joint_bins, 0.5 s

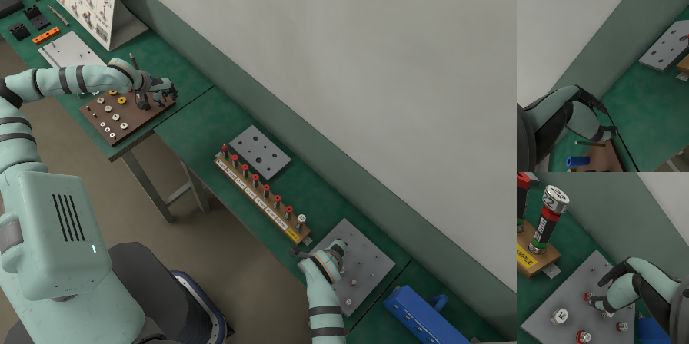R joints 56 75 -50 112 70 -73 77, 553 -288 856, 1 1 -100, 100 0 1, 12, tips 13 22 105, 13 57 106, 6 37 62. L joints 51 96 -37 114 92 -67 59, 520 377 952, 0 0 -100, -100 1 0, 17, tips 13 -19 104, 13 -60 106, 5 -37 62. Torso joints 188. Base. Camera 245 -326 1836, 31 33 -89, 72 -69 0

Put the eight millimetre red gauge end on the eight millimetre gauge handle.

121 123 126 125 116 135 128 30 128 129 128 128 126 128 128 128 128 128 128 128 128 128 128 128 55 128 128 128 128 128 128 128 128 128 128 128 128 128
